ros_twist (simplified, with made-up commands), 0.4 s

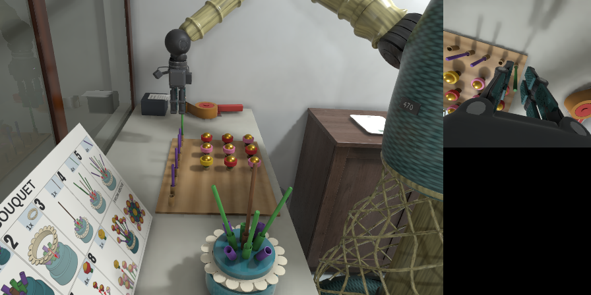R 722 -487 929, 0 0 -100, -14 -99 0, 26. Base. Camera 778 611 1324, -18 -87 -45, -98 17 6

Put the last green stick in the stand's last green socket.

twist: {linear: {x: 0.002, y: 0.000, z: -0.002}, angular: {x: 0.00, y: 0.00, z: 0.00}}
gripper: {position: 0.000}
cmd_vel: {linear: {x: 0.000, y: 0.000}, angular: {z: 0.000}}
